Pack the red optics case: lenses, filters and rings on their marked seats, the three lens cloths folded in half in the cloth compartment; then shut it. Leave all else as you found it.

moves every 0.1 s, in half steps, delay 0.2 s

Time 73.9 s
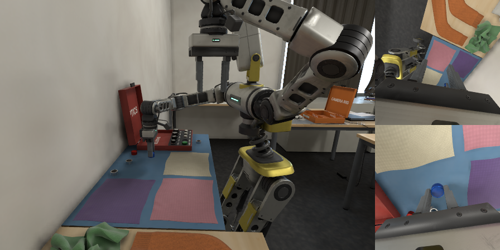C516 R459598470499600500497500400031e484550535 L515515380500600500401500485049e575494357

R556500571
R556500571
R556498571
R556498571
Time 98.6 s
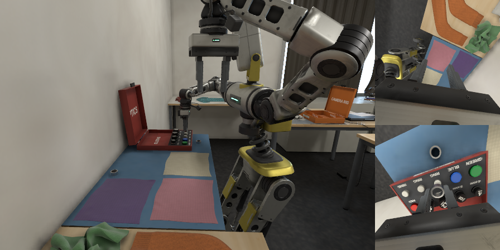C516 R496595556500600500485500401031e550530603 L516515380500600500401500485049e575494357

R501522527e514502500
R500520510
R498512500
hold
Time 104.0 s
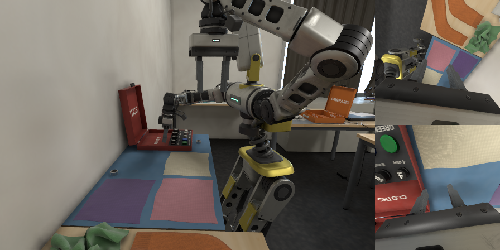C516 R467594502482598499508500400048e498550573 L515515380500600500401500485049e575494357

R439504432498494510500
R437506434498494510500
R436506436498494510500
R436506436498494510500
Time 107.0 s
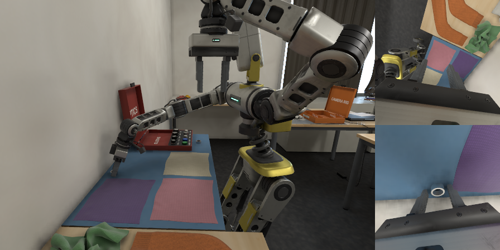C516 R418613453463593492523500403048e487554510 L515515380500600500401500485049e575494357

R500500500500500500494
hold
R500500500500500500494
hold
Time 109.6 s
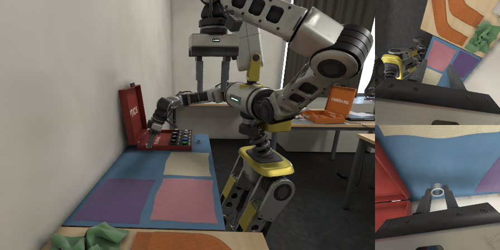C516 R452595491462592495513500401031e492550563 L516515380500600500401500485049e575494357

R544498581502506498500
R535500588502506500500
R529500590500506500500
R527500590500508498500
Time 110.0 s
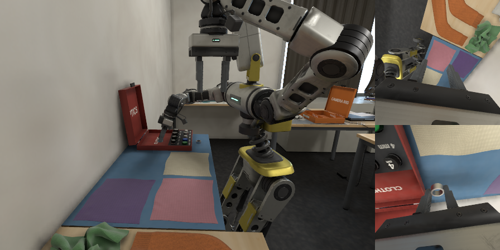C516 R464594507462592497509500400031e502548579 L516515380500600500401500485049e575494357

R527502590500508498500
R527502590500506500500
R527500590500506500500
R527500588500508500500
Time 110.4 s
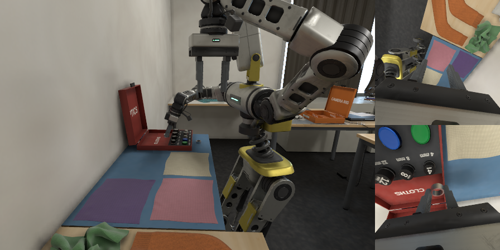C516 R470594526462593499504500400031e519543593 L515515380500600500401500485049e575494357

R527500588500508500500
R529500588500506498500
R533500587500504500500
R537502586500504500500
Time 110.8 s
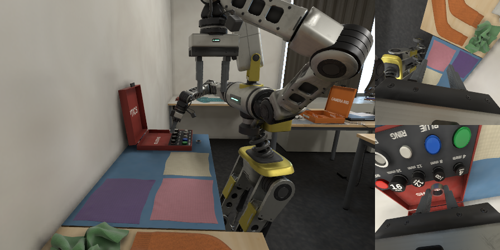C516 R476594545462592500499500400031e540535602 L515515380500600500401500485049e575494357

R544500581e600460496
R549500580
R549502578
R549504576
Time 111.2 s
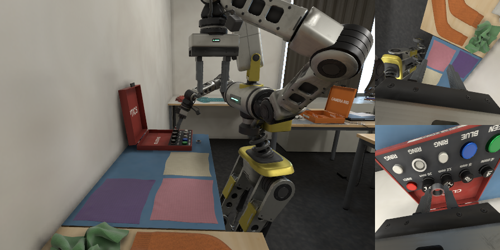C516 R484594564462593501497500400031e562525603 L515515380500600500401500485049e575494357

R542510562
R529518544
R514524523
R505524507
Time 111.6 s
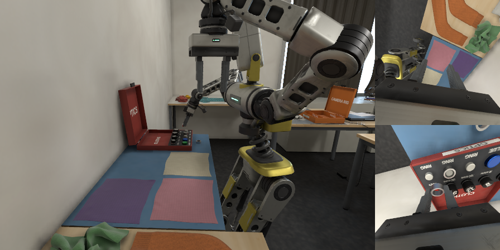C516 R494595579462593501497500400031e579517598 L516515380500600500401500485049e575494357

R500514500
hold
R500500500
hold
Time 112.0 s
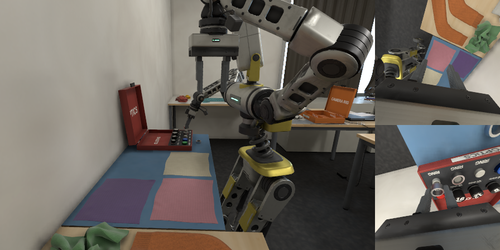C516 R496600582462593501497500400031e579517598 L515515380500600500401500485049e575494357

hold
R500502500
R500506500
R500514502
R500518502e495512503
R500522500
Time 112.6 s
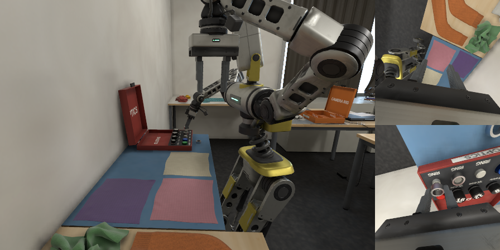C516 R496601582462593501497500400031e579517598 L516515380500600500401500485049e575494357

R500520500
R500516500
R500508500
R500504500
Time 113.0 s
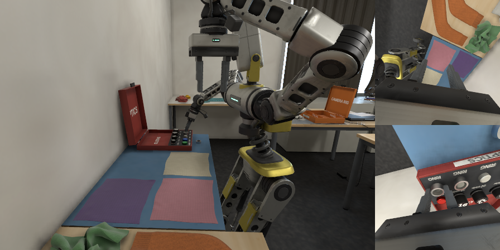C516 R496605582462593501497500400031e578519599 L515515380500600500401500485049e575494358

hold
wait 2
R500500500500500500510
R500500500500500500506
hold
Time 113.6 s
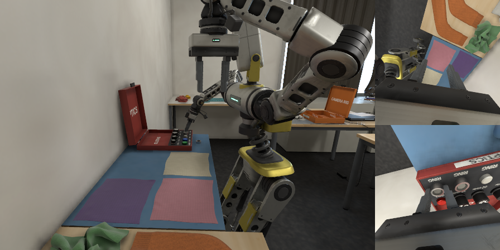C516 R496606582462593501497500400031e577519599 L516515380500600500401500485049e575494358

hold
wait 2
R500494500
R500484500
R502470500
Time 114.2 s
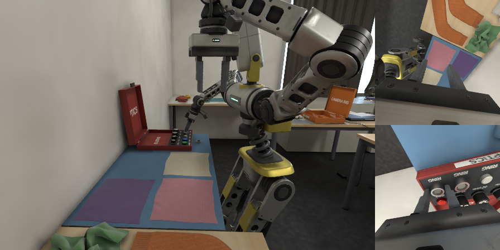C516 R496606582462593501496500400037e577519599 L515515380500600500401500485049e575494358

R500460500
R500466500
R500478500
R500490500
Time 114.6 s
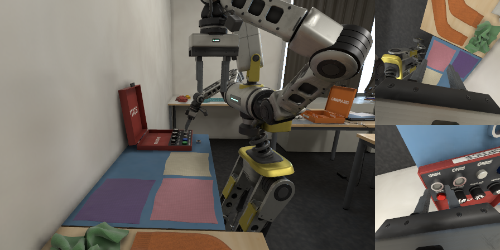C516 R496600582462593501496500400037e579517598 L516515380500600500401500485049e575494358

hold
hold
R501500496500500498511
R506500491499502494500
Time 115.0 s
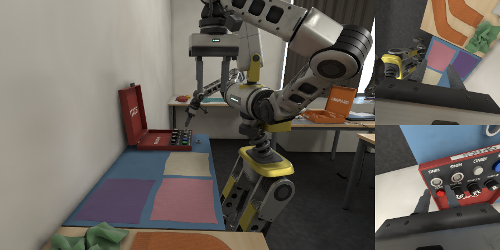C516 R496597582462593501497500400037e581516597 L516515380500600500401500485049e575494358

R512500480499502486500
R517500471500502480500
R523502463499504473500
R528502458497504471500e465516514
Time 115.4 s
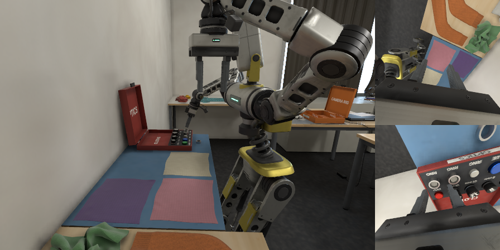C516 R498597579469595501495500400048e579516598 L516515380500600500401500485049e575494358

R528500456497504469500e459518515
R528498458497504469500
R528498456497504469500
R526498456497502469500
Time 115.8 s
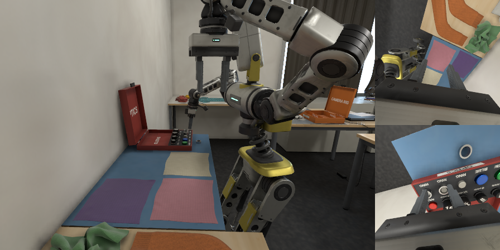C516 R504597570490600500492499400048e571519600 L516515380500600500401500485049e575494357

R528498456497502469500
R528500458499504471500
R526506456499504473500
R527514454498504477500
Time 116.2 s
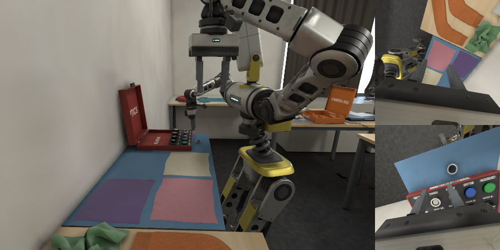C516 R509597561512599498490500401048e560523603 L515515380500600500401500485049e575494357

R522526455498502487500
R520536459
R515532470
R509520481
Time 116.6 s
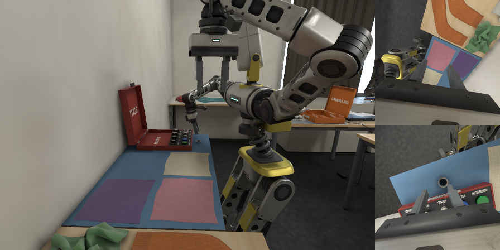C516 R515601551525597497488500401048e550528603 L515515380500600500401500485049e575494357

R504508491
hold
hold
hold
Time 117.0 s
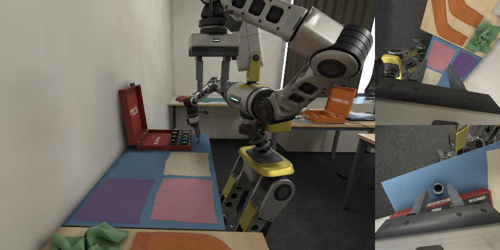C516 R516604548525597497488500401048e546531603 L515515380500600500401500485049e575494357

R500506500
R500516500
R500532500
R500540498
R500534498
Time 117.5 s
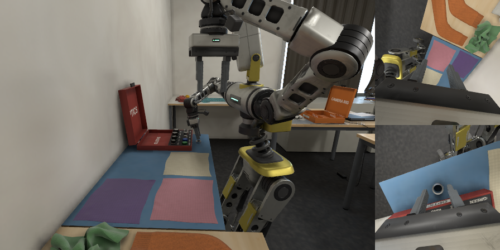C516 R516607548525597497488500401048e546531603 L516515380500600500401500485049e575494357

R500522498
R500510500
hold
hold
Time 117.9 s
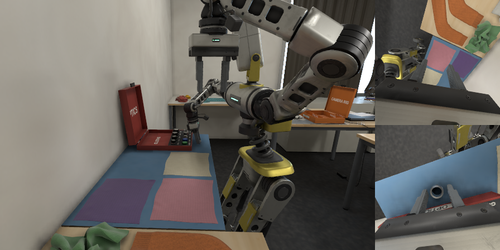C516 R516613547525597497488500401048e543533602 L515515380500600500401500485049e575494357

R500500500500500500494
hold
hold
R500498500500500500494
hold
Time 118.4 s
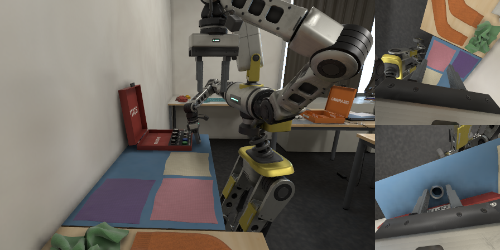C516 R516613547525597497488500401042e543534602 L515515380500600500401500485049e575494357

R500500500500500500494
hold
R500500500500500500494
hold
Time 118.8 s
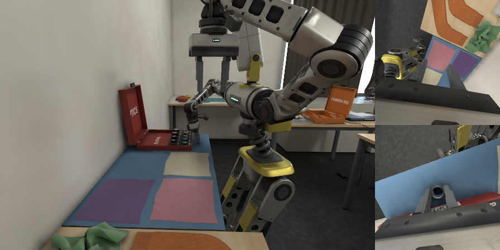C516 R516613547525597497488500401031e543534602 L516515380500600500401500485049e575494357

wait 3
R500494500
R498484500
R498470500
R498456502
R496446501
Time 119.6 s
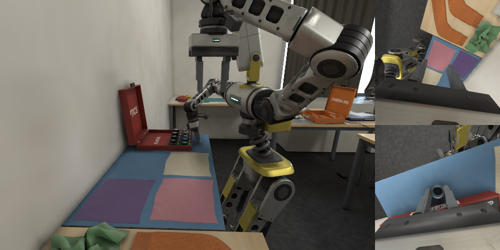C516 R516611547525597497488500401031e544533603 L515515380500600500401500485049e575494357

R489446502
R472460507
R455478512
R444492516
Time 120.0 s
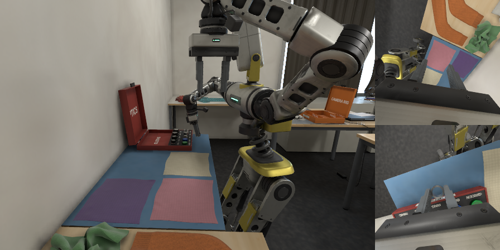C516 R514600548525597497488500401031e546530603 L516515380500600500401500485049e575494357

R440498520
R444500518
R452500516
R466500510
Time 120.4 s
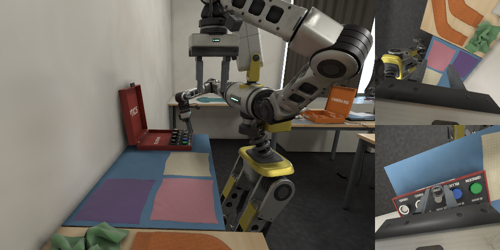C516 R503598552525597497488500401031e542534602 L515515380500600500401500485049e575494357

R479500506
R489500504
hold
R500500500
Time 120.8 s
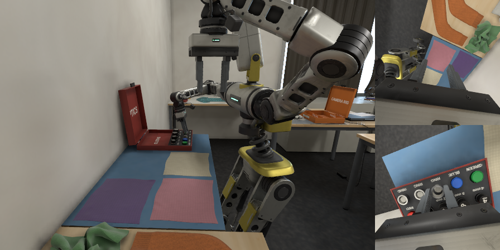C516 R496598554525597497488500401031e538536601 L515515380500600500401500485049e575494357

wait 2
R500504500
R500508500
R500516500
R502524500
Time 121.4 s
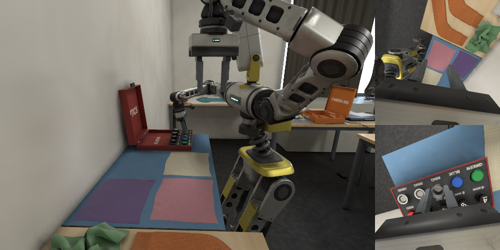C516 R496598554525597497488500401031e537536601 L516515380500600500401500485049e575494357

R502528500
R500526500
R500520500
R500512500
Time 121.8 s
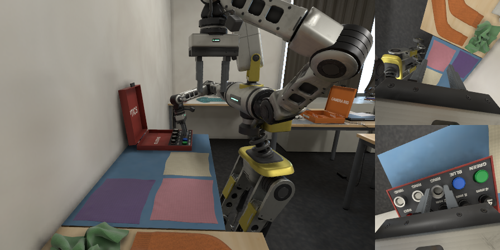C516 R496603554525597497488500401031e537537601 L516515380500600500401500485049e575494357

hold
hold
R500500500500500500510
R500500500500500500509
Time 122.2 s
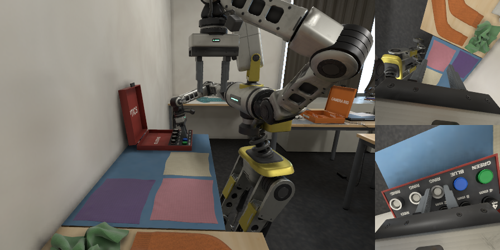C516 R496606554525597497488500401031e537538601 L516515380500600500401500485049e575494357

hold
hold
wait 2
R500492500 L498504500
R500480500 L498512502e493512493
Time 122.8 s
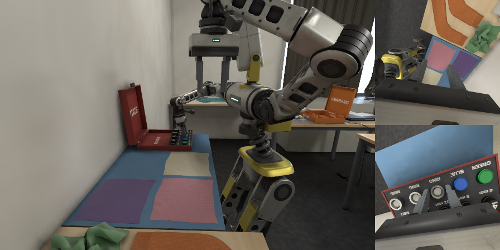C516 R496606554525597497488500401040e537538601 L515515380500600500401500485049e575494357

R500460500 L495524503500502500500e488522486
R499446496500502500500 L493532505e487528483
R500448478502508502500 L491540504500502500500e487530483
R501460460503516505500 L489546506500504500500e487532483
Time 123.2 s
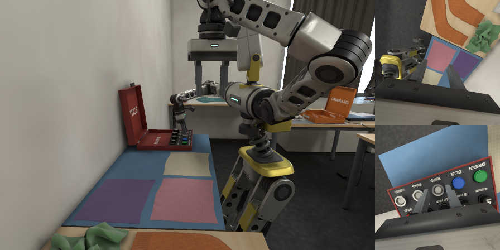C516 R496600554525597497488500401040e537537601 L515519381500600500401500486049e574496356

R502476441503522507500 L487548506500504500500e486532485
R504488432504526509500 L487548506500504500500e488530486
R503492425504528509500 L489548506e490528488
R503492425504530509500e447520476 L489548506500502500500e494522491
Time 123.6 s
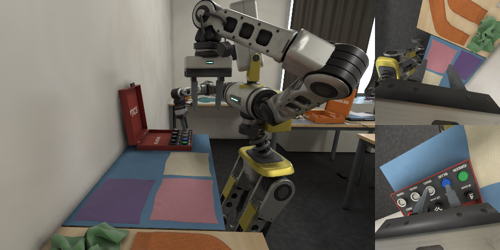C516 R496592544520598496475501403040e534538600 L512529382500600500401500488049e571503353

R503494425504530509500e442518471 L489548506502504500500
R503492425504530511500e439522465 L489546506
R503492427504530511500e436526458 L489548506500504500500
R505492428504530509500 L489548506
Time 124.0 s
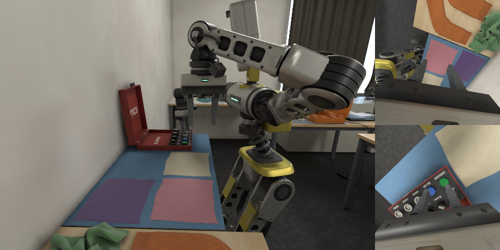C516 R497591528513599497455503411040e523542595 L510539383500600500400500491049e569508351

R503492427504530509500 L489548506500504500500
R503492425504530511500 L489548506
R503494425504530509500e432510427 L489548506500504500500
R504496423503530507500e435492421 L489548506
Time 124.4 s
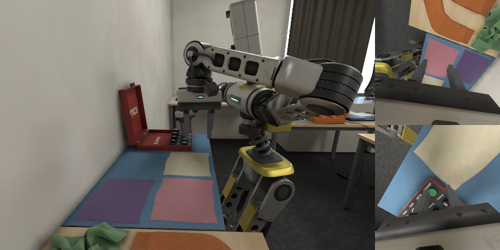C516 R497589513504600499436502423040e509548585 L507549385500600500400500493049e568510350

R502500419501530504500e439476420 L489548506500504500500
R503504415500528502500e446482415 L489548506
R501506413500528500500e453494410 L489546506500504502500
R501508415500530500500e463506410 L489548506
